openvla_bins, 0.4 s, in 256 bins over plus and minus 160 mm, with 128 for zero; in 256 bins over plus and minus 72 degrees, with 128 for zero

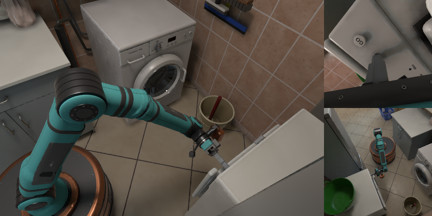R 267 242 823, 58 68 -46, 35 30 89, 0. Camera 1554, 6 -60 -80

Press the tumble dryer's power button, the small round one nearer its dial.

118 117 136 128 128 128 0
